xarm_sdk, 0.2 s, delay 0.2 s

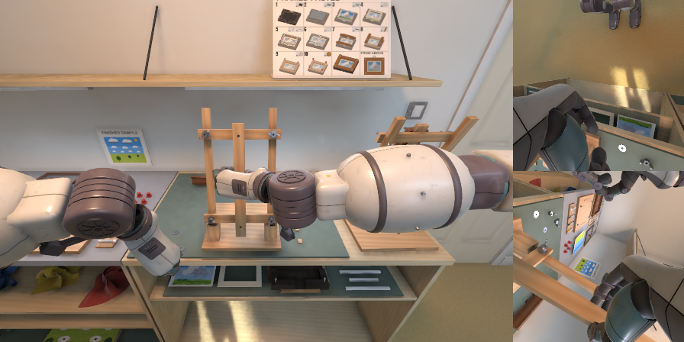R 719 50 1143, 97 0 -26, 0 100 0, 26, tips 21 35 153, 33 81 155, 9 82 154. L 572 241 1021, 72 31 -62, 33 64 70, 15, tips 25 -33 133, 26 -83 135, 9 -54 93. Base. Head 0 30. Camera 216 0 1446, 87 0 -50, 0 -100 0
right.set_servo_cartesian([719.4, 50.0, 1143.2, 179.1, 75.2, 179.0])
right.set_gripper_position(183)
right.move_thumb(20.6, 35.4, 152.8)
right.move_index(33.4, 81.2, 155.0)
right.move_middle(9.3, 81.5, 153.7)
left.set_servo_cartesian([571.7, 241.0, 1020.8, 131.7, 21.3, 130.8])
left.set_gripper_position(106)
left.move_thumb(24.6, -33.4, 133.2)
left.move_index(25.9, -83.1, 135.5)
left.move_middle(8.5, -54.2, 93.0)
base.move(0.0, 0.0, 0.0)
head.move(0.1, 30.1)

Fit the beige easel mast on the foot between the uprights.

right.set_servo_cartesian([727.0, 50.4, 1142.0, 177.8, 75.2, 177.8])
right.set_gripper_position(77)
right.move_thumb(23.9, 68.4, 140.9)
right.move_index(30.8, 61.1, 148.3)
right.move_middle(7.7, 66.1, 147.7)
left.set_servo_cartesian([571.4, 241.0, 1021.0, 131.7, 21.3, 130.8])
left.set_gripper_position(108)
left.move_thumb(24.7, -32.9, 133.2)
left.move_index(25.9, -83.0, 135.5)
left.move_middle(8.6, -54.2, 93.1)
